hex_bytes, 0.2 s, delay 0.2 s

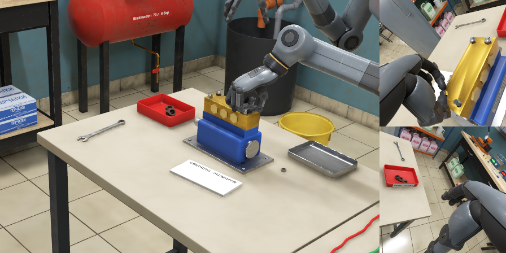R 207 525 1916, 0 100 0, -100 0 3, 96, tips 17 -13 122, 29 106 123, 6 107 125, -18 107 121. L 174 645 1460, 0 100 1, 98 0 18, 2, tips 17 -32 107, 25 -57 109, 6 -44 74, -13 -41 66. Base. Camera 787, 2 43 90, 100 -5 0

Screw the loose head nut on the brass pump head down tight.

80080080080080080000080080080080080080080080080080080080080E7F78067F07F9CC8FF98087E57F58008187F68008007F08008007F0800800800
